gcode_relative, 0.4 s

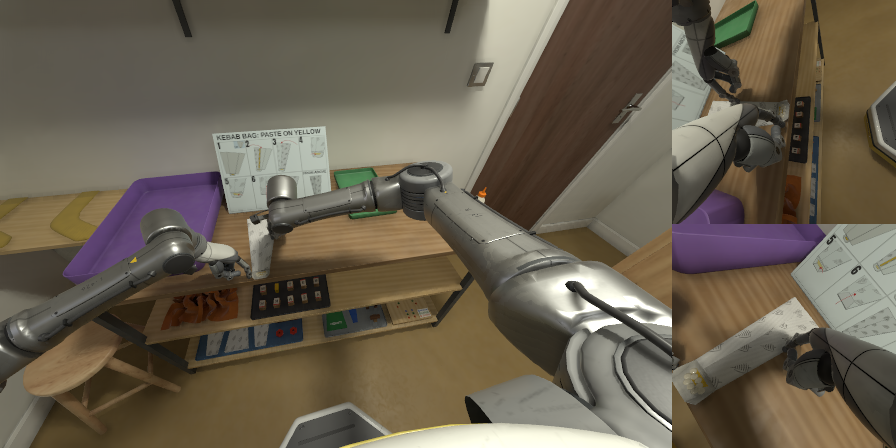R 657 38 31, -27 -9 -96, 90 33 -29, 0, tips 27 86 102, 31 116 131, 6 44 70, -11 40 64. L 538 209 39, -18 27 -95, -53 79 32, 0, tips 27 -84 102, 31 -118 131, 5 -43 69, -10 -41 64. Base. Head -14 44. Camera 134 -18 603, 70 -17 -70, -24 -97 0

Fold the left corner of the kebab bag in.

T2 G91 G1 X2.0 Y-9.0 Z-2.6
